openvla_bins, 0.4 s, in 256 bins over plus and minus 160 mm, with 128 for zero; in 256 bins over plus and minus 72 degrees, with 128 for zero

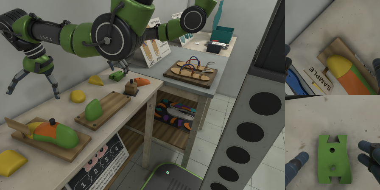R -143 -148 1052, 7 70 71, 86 31 -40, 79, tips 0 -48 146, 12 49 147, -12 49 147. L -393 -9 639, -36 83 42, 88 16 45, 126, tips 0 75 145, 12 -74 147, -12 -74 147. Base. Camera 1312, 5 -84 -54

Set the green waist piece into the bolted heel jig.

127 134 132 128 128 128 139 128 128 128 128 126 128 128 126 128 128 128 128 128 128 128 255 128 128 128 128 128 128 128 128 128 128 128 128
